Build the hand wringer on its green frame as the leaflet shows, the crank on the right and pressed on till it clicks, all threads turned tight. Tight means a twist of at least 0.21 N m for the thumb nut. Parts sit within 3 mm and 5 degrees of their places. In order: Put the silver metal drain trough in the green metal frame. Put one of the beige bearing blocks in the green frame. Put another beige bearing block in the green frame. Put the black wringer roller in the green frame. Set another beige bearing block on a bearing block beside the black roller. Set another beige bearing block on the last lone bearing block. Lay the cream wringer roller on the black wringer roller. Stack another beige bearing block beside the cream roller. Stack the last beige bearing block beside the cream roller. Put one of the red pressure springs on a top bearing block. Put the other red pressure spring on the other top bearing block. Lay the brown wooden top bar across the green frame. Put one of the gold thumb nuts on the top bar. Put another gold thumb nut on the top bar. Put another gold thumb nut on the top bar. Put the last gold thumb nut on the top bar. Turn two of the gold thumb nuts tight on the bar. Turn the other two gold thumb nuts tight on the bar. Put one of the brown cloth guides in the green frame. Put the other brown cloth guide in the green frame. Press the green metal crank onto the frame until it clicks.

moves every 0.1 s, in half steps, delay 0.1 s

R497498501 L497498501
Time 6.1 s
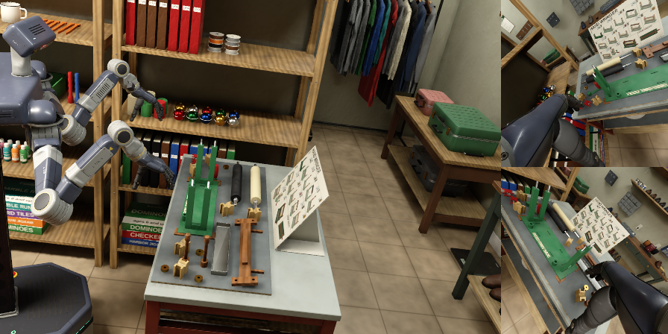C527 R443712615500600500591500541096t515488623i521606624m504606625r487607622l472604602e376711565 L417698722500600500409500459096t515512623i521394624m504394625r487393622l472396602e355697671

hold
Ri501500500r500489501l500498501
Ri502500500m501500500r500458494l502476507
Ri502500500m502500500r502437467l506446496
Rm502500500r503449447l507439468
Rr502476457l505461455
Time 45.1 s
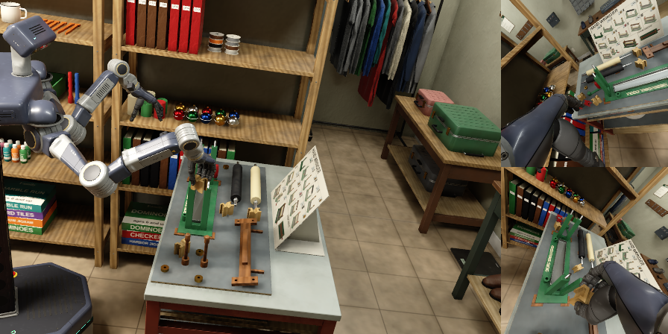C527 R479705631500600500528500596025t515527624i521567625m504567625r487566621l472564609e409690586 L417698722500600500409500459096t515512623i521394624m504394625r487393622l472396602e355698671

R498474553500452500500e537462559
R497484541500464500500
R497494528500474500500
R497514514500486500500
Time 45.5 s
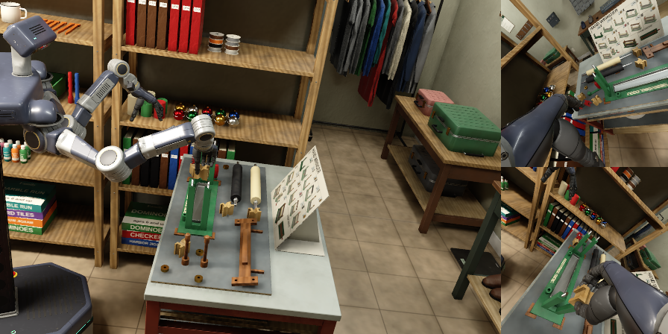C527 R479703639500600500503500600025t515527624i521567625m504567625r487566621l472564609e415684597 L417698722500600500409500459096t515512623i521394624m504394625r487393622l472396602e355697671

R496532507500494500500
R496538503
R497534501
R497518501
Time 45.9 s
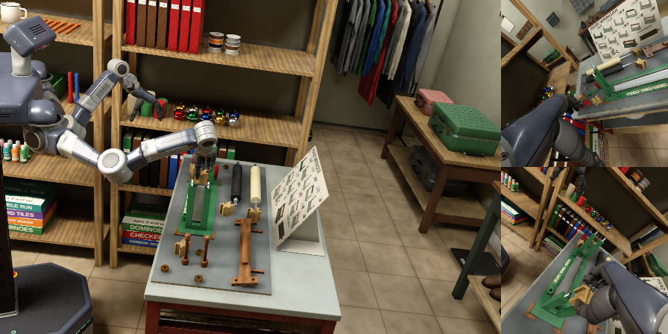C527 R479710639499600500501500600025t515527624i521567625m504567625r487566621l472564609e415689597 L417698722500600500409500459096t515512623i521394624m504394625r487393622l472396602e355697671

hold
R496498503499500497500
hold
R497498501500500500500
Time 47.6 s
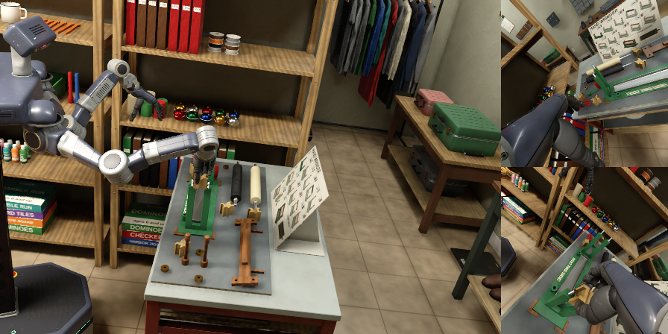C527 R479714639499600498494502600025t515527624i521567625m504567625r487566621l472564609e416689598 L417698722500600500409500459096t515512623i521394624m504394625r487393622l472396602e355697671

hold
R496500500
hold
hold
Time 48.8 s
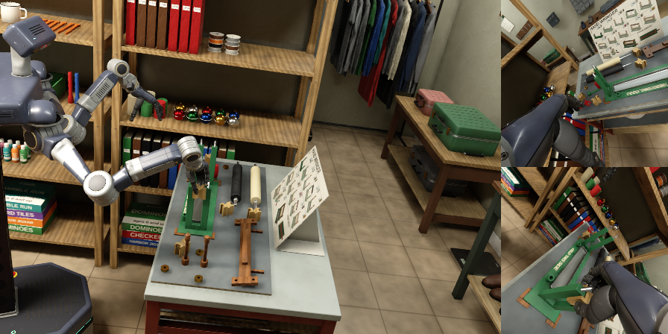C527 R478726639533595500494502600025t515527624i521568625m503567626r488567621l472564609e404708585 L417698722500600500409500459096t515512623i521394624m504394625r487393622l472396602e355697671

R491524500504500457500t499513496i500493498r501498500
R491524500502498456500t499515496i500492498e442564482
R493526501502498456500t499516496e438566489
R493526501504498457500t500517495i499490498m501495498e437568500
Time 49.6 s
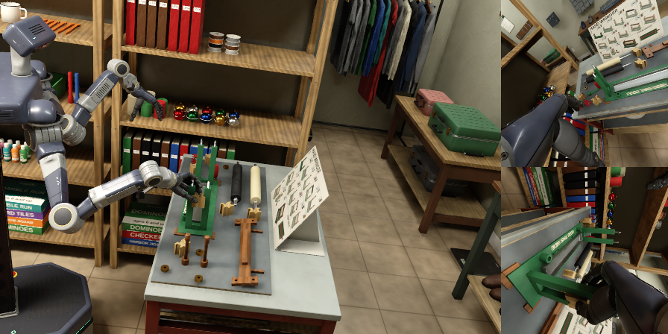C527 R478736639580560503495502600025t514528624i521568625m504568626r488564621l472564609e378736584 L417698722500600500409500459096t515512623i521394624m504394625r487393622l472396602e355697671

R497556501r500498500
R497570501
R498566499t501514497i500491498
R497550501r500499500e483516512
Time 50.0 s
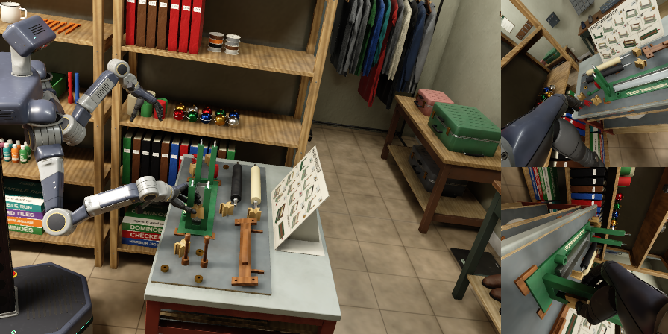C527 R478750639581558503495502600025t514528624i521568625m504568626r488562621l472564609e372743589 L417698722500600500409500459096t515512623i521394624m504394625r487393622l472396602e355697671

R497534501t501513497r500499500e490510506
R500522500t501510497i500494498m500496498e496506504
R499510502t500503499i500498499m500499499
R497502501t500499500i500501500m500501500r500502500l500501500
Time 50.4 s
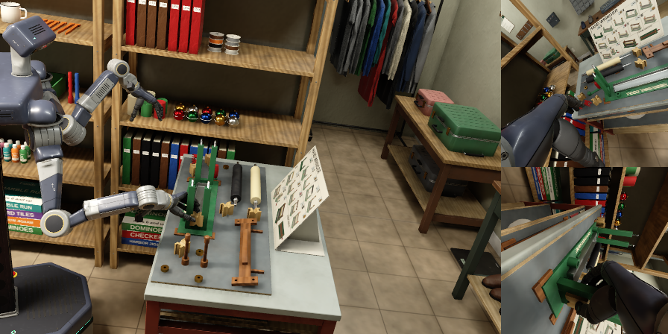C527 R478755639581558503495502600027t513527624i522568625m503568625r488561621l472564609e370744590 L417698722500600500409500459096t515512623i521394624m504394625r487393622l472396602e355697671

Rt500498500i500502500m500502500r500503500l500503500
Rt500497500i500503500m500504500r500505500l500504500
Rt500496500i500504500m500505500r500505500l500505500
Rt501493500i500506500m500506500r500511500l500511500
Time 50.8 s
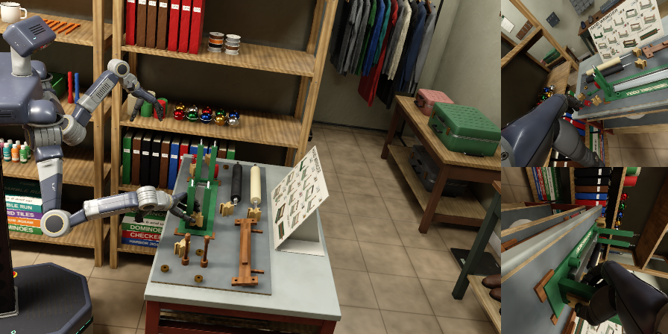C527 R478756639581558503495502600035t513523624i522572625m503573626r488567621l472569609e370744590 L417698722500600500409500459096t515512623i521394624m504394625r487393622l472396602e355697671

Ri500504500r500510500
hold
Rt501499500m501500500
R495496502
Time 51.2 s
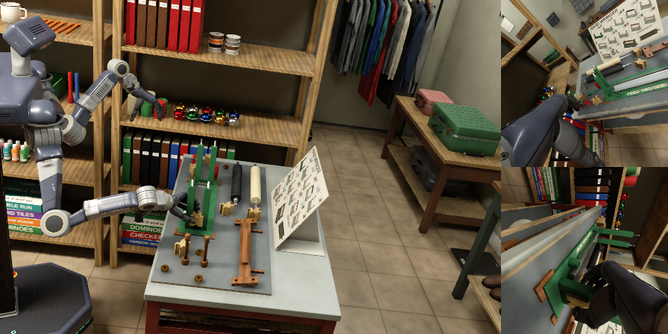C527 R478756639581558503495502600043t514518624i522575625m504576626r488576621l472578609e370744590 L417698722500600500409500459096t515512623i521394624m504394625r487393622l472396602e355697671

R479486501
R461472498
R447462498501500498500
R440458499500502500500t500496500i499504500m500504500r500504500l501504500
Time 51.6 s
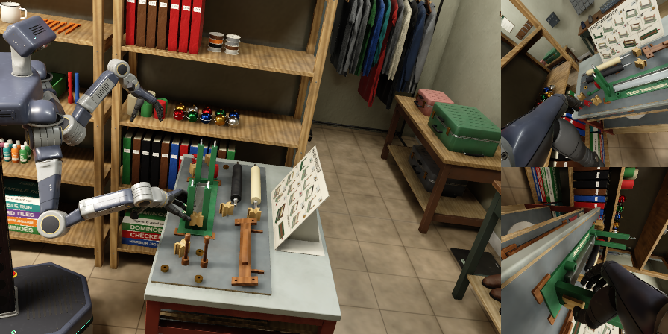C527 R469749639582558503495502600043t515518624i522575625m504576626r488576621l472578609e365746591 L417698722500600500409500459096t515512623i521394624m504394625r487393622l472396602e355697671

R446466495501508503500t500491500i499509500m500509500r500509500l501509500
R455480491502518505500
R464492487503530508500i500505500e470518521
R471498483504538509500l500501500
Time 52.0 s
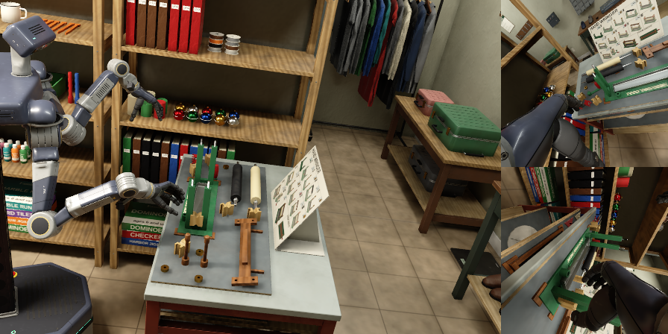C527 R460746636578561490512500599060t515510624i521584625m504584625r488585621l473587609e357750594 L417698722500600500409500459096t515512623i521394624m504394625r487393622l472396602e355697671

R472502479506546510500
R470502476508552511500e474534579
R471502474508554511500e478530583
R475504474509554509500e485518562
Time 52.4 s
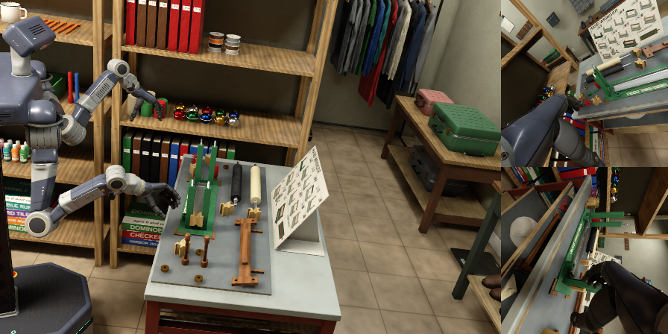C527 R454747630567568469545497589060t515509624i521584625m504584625r488585621l473587609e351757609 L417698722500600500409500459096t515512623i521394624m504394625r487393622l472396602e355697671

R485504472512554508500
R492504471512554508500
R503502472511554505500
R513502471512554504500
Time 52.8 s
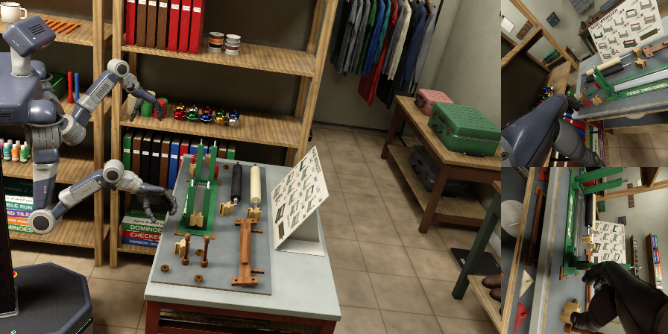C527 R453748622543576450581493559060t515509624i521584625m504584625r488585621l473587609e353758613 L417698722500600500409500459096t515512623i521394624m504394625r487393622l472396602e355698671

R522504471514554503500
R530504471513554500500
R541502471514554498500
R548500471515554496500
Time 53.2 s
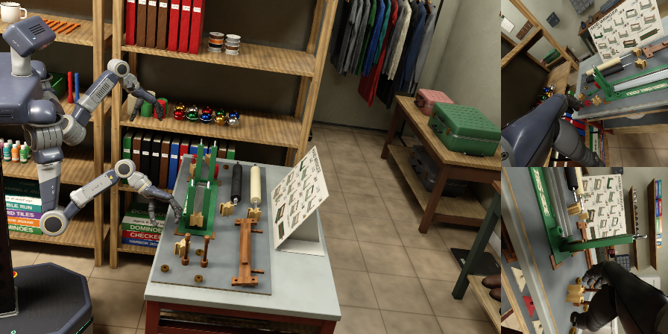C527 R459750616523581446596490525060t515509624i521584625m504584625r488585621l473587609e366754607 L417698722500600500409500459096t515512623i521394624m504394625r487393622l472396602e355698671

R553500471513554496500e578466483
R553502471512552495500e574464490
R547502472510546494500e563470500
R539500477508538493500e551474505
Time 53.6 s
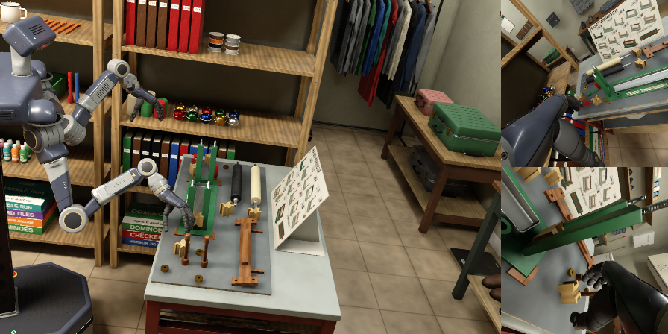C527 R471751608503586449597486481060t515509624i521584625m504584625r488585621l473587609e382747606 L417698722500600500409500459096t515512623i521394624m504394625r487393622l472396602e355698671

R526498484505528494500
R516500490504518496500
R507500495504510497500
hold
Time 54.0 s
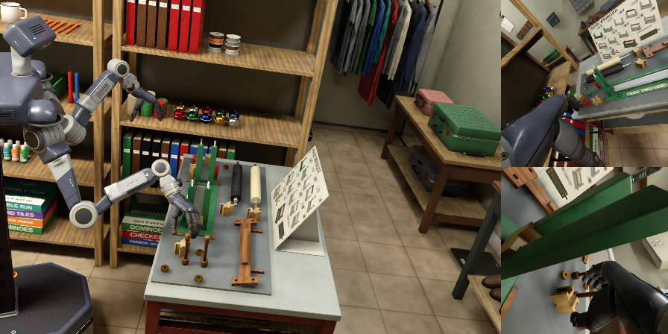C527 R475751606498587452593484468060t515509624i521584625m504584625r488585621l473587609e388744607 L417698722500600500409500459096t515512623i521394624m504394625r487393622l472396602e355697671

hold
hold
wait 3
R497514501
R497530501
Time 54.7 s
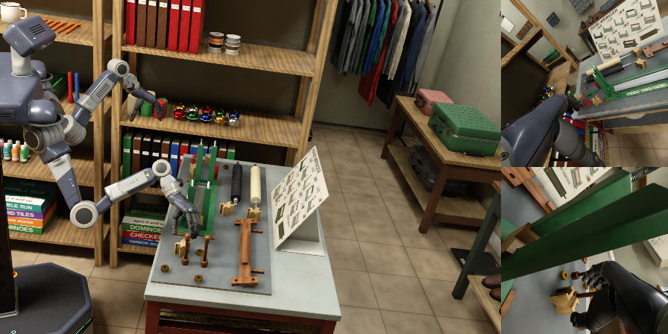C527 R475752606499587452593484468060t515509624i521584625m504584625r488585621l473587609e387744607 L417698722500600500409500459096t515512623i521394624m504394625r487393622l472396602e355697671

R498540499497500501500
R498542499
R497536501
R497528501t500505500i500495500m500496500r500496500l500496500
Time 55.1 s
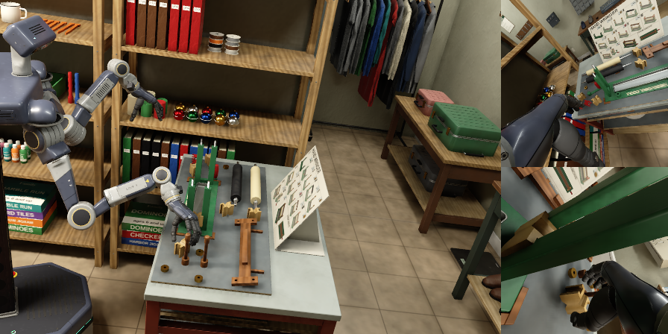C527 R475761606498587451594484468060t515509624i521584625m504584625r488585621l473587609e384747608 L417698722500600500409500459096t515512623i521394624m504394625r487393622l472396602e355697671

R497512501t500513500i500488500m500488500r500488500l500489500
Ri500488500m500488500r500488500l500489500
Rt500511500i500488500m500488500r500488500l500490500
Rt500509500i500495500m500494500r500495500l500491500
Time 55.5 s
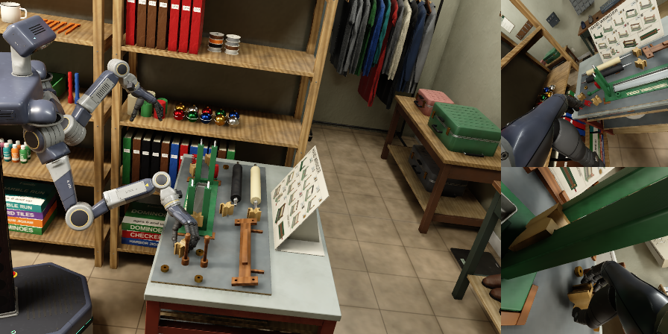C527 R474764606498587451594484468035t515522624i521571625m504572626r488572621l473575610e383747608 L417698722500600500409500459096t515512623i521394624m504394625r487393622l472396602e355697671

Rt500502500i500495500m500494500r500495500l500496500
Rt500499500i500499500m500499500r500494500l500495500
Rt501505498i500495499m500498499l500496500
Rt502514496i500493498m500497498
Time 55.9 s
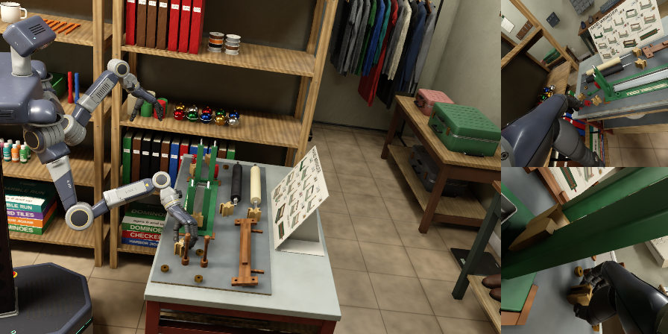C527 R474763606498587451594484468030t515523624i521569625m504568626r488566622l473569610e383747608 L417698722500600500409500459096t515512623i521394624m504394625r487393622l472396602e355697671

Rt502519495i500490497m500496498r500497499
R497494501r500497499
R497476501i500489498m500495499l500498500
R499452502t501517495
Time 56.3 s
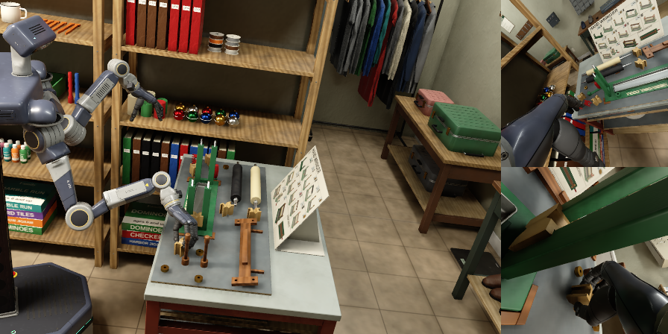C527 R474763606498587451594484468026t516526624i521567625m504566624r488565621l473566610e384747608 L417698722500600500409500459096t515512623i521394624m504394625r487393622l472396602e355697671

R499436502e530478488
R497426501t500518495i499490497
R497408501
R497392501
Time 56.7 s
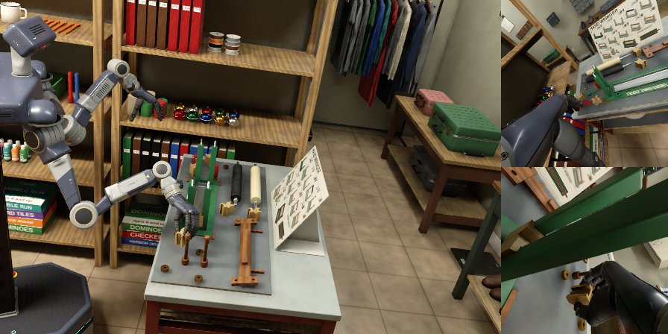C527 R475745606498587451594484468026t515526624i521567625m504566625r487565621l472564610e391741606 L417698722500600500409500459096t515512623i521394624m504394625r487393622l472396602e355697671

R496380503
R497374505500498500500e563432491
R499374520501492503500e564424494
R498380535501486503500
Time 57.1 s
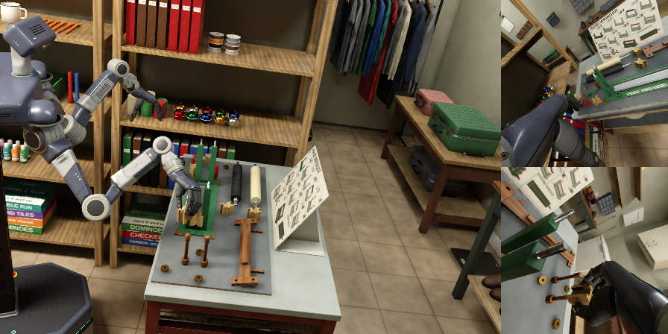C527 R475721607499587451594484470026t515526624i521567625m504566625r487565621l472564610e404727605 L417698722500600500409500459096t515512623i521394624m504394625r487393622l472396602e355697671

R497402563501472503500
R498428593501460503500
R497458613500450504500
R499482623500444504500
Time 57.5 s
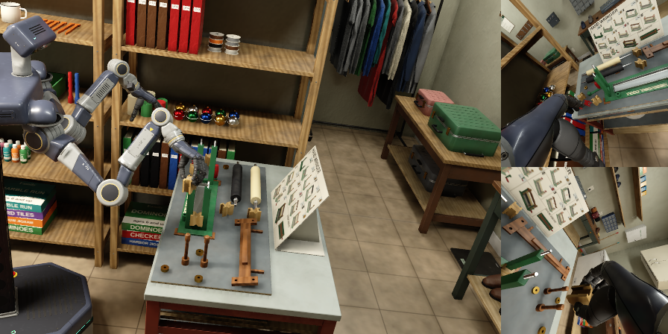C527 R475702627511587453599488500026t515526624i521567625m504566625r487565621l472564610e413717611 L417698722500600500409500459096t515512623i521394624m504394625r487393622l472396602e355697671

R500494625500442504500e511496537
R500500625500444504500e509496536
R499502627498444504500e510496538
R499504627498442504500
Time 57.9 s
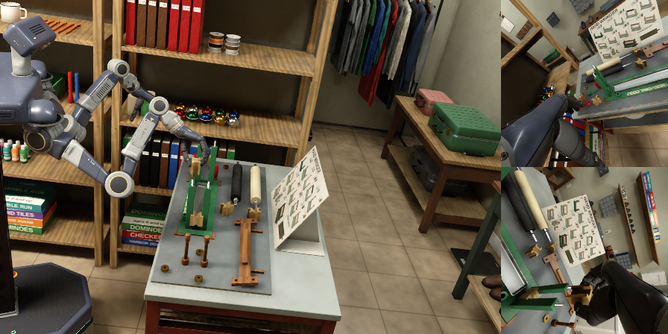C527 R476702652525588459592491537026t515526624i521567625m504566625r487565621l472564610e415716620 L417698722500600500409500459096t515512623i521394624m504394625r487393622l472396602e355698671

R499502627498442504500
R500502625498442504500
R500502625498442504500
R502504624498442504500
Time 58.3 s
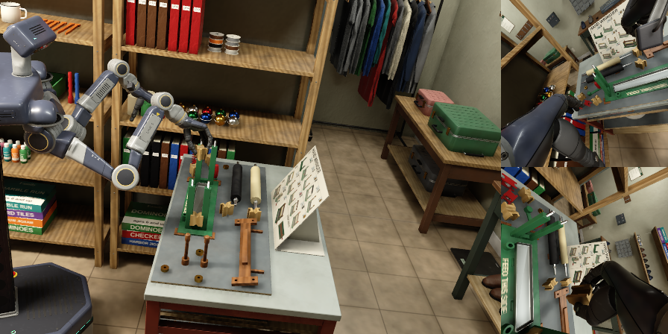C527 R477702680538588471567495574026t515526624i521567625m504566625r487565621l472564610e417713631 L417698722500600500409500459096t515512623i521394624m504394625r487393622l472396602e355698671

R502502624499442502500
R502502624497444501500t499517495
R502502620497446501500
R502504608497450501500
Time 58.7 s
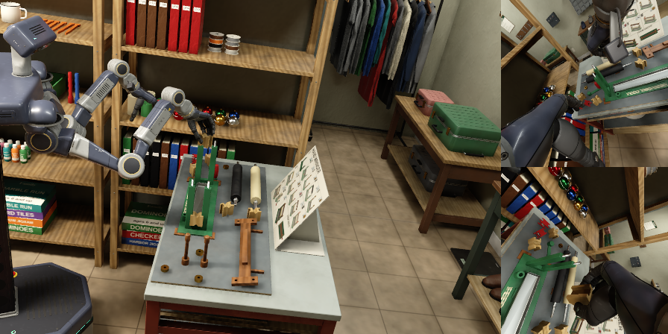C527 R478703712545588489524500597026t514526624i521567625m504566625r487565621l472564610e418706644 L417698722500600500409500459096t515512623i521394624m504394625r487393622l472396602e355698671

R502506586500460500500
R501512561500470500500
R501526534501484498500
R500538513501494498500
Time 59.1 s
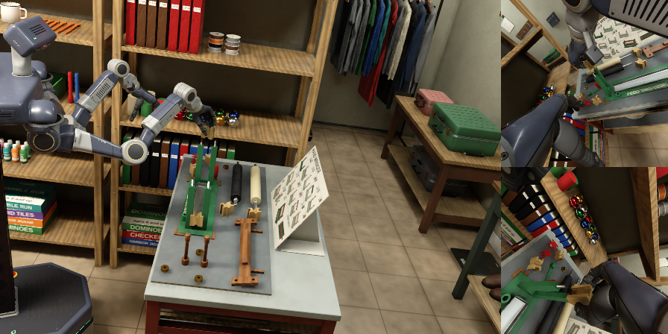C527 R479705727546589499502501600026t514526624i521567625m504566625r487565621l472564610e418702652 L417698722500600500409500459096t515512623i521394624m504394625r487393622l472396602e355698671

R499540502
R498534499e498518490
R498520499
hold
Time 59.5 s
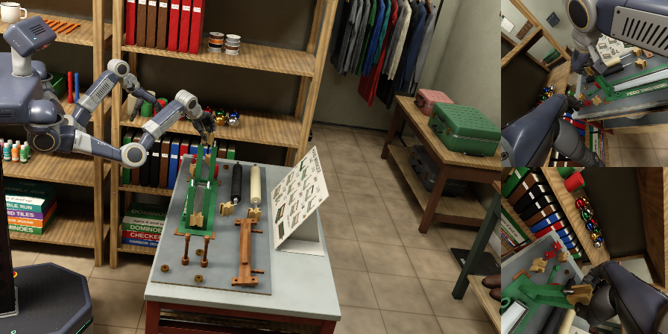C527 R479714727547588499501501600026t514526624i521567625m504566625r487565621l472564610e417706650 L417698722500600500409500459096t515512623i521394624m504394625r487393622l472396602e355697671

R496498500
hold
hold
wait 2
R497498501500498500500
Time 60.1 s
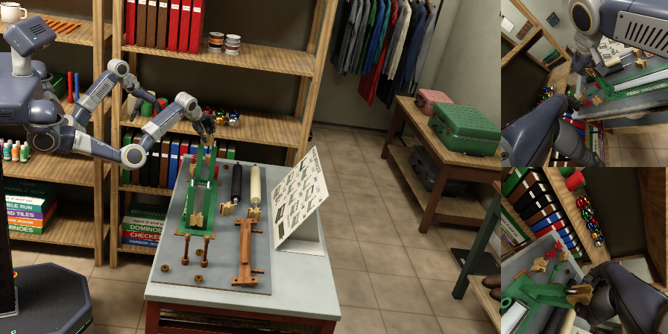C527 R479714727547588500500500600026t514526624i521567625m504566625r487565621l472564610e417706650 L417698722500600500409500459096t515512623i521394624m504394625r487393622l472396602e355698671

R498498499503496499500
R498498499503496499500
R498500499503496499500
R498498499504496500500
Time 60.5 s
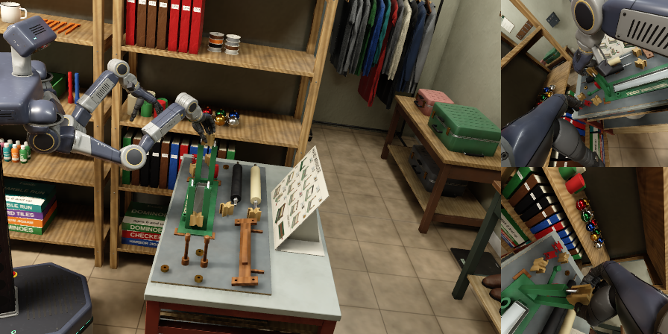C527 R479714727547588503497499600026t514526624i521567625m504566625r487565621l472564610e417707649 L417698722500600500409500459096t515512623i521394624m504394625r487393622l472396602e355698671

R498498499504496502500
R498500499502494501500
R496500498503494499500
R496500498504496500500
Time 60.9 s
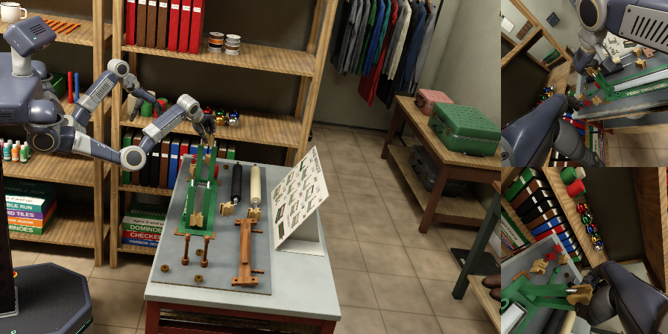C527 R479714727546588507493496600026t514526624i521567625m504566625r487565621l472564610e417708649 L417698722500600500409500459096t515512623i521394624m504394625r487393622l472396602e355698671

R498500499504496502500
R498500499502496501500
R497498501503496499500
R497498501504496500500
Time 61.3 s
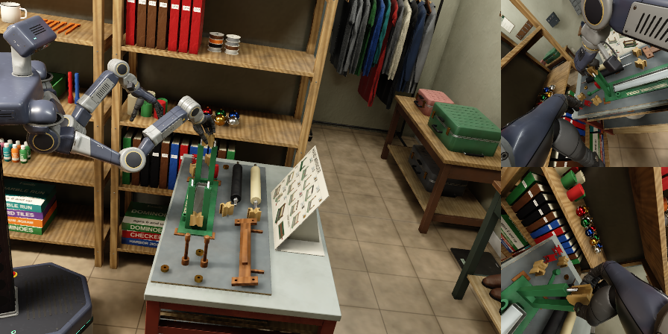C527 R479714727546588510490493599026t514526624i521567625m504566625r487565621l472564610e417708648 L417698722500600500409500459096t515512623i521394624m504394625r487393622l472396602e355698671

R498498499504496500500
R496500498503494499500
R496500500502494501500
R498500499502496501500
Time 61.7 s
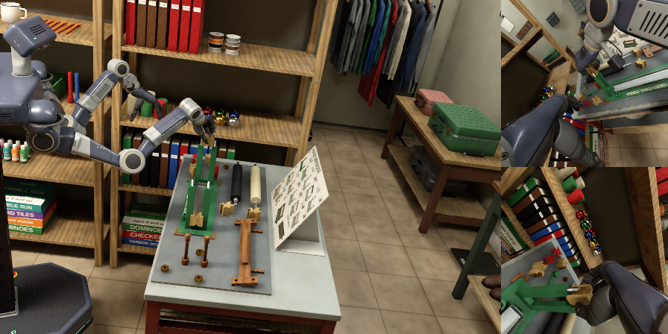C527 R479715727545588514486491599026t514526624i521567625m504566625r487565621l472564610e417709647 L417698722500600500409500459096t515512623i521394624m504394625r487393622l472396602e355698671

R498500499503496499500
R497504501
R497508501
R496508500
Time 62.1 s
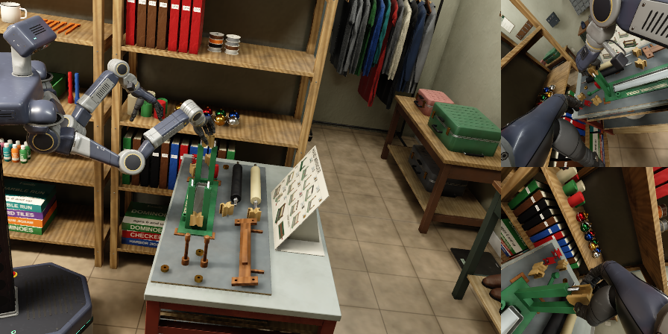C527 R480716727545588516485490598026t514526624i521567625m504566625r487565621l472564610e416710647 L417698722500600500409500459096t515512623i521394624m504394625r487393622l472396602e355698671

hold
hold
hold
R497518501
R497538501502502496500
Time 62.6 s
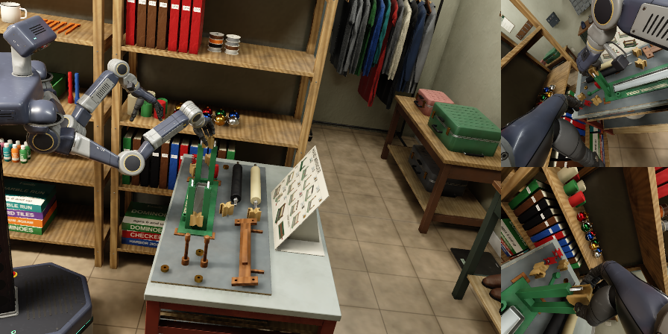C527 R480717727545588516485489598026t514526624i521567625m504566625r487565621l472564610e416712647 L417698722500600500409500459096t515512623i521394624m504394625r487393622l472396602e355698671

R496542500503502486500
R494540499504502475500
R494542499505504467500
R494544499505506462500t501517496r501496499
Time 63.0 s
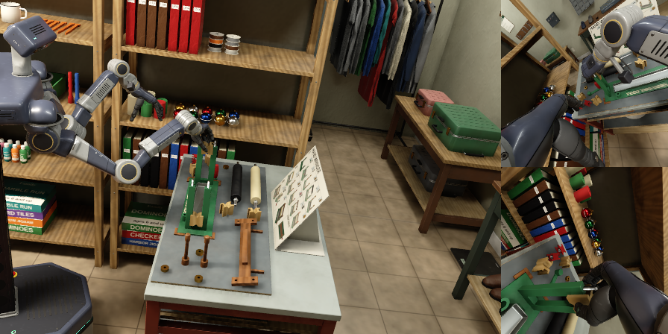C527 R479726727556581518485489598026t514526624i521567625m504566625r487565622l472564610e410724642 L417698722500600500409500459096t515512623i521394624m504394625r487393622l472396602e355698671

R494544499505504462500
R494542499504504466500
R492544498504502475500
R494552499504502484500
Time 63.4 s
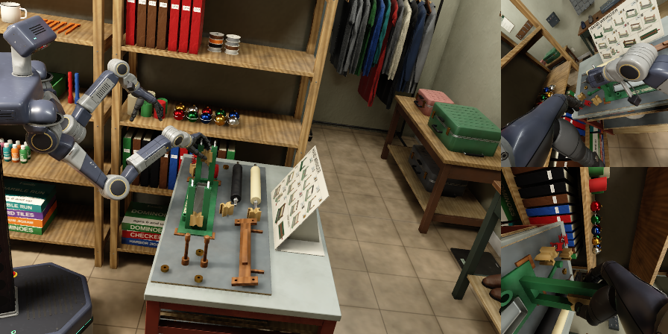C527 R479737727577561518485489598026t514526624i521567625m504567625r488565622l472564610e401737638 L417698722500600500409500459096t515512623i521394624m504394625r487393622l472396602e355697671

R496564500502502492500
R497572501
R497580496t503518495r499499500l502498499
R503578495501498503500
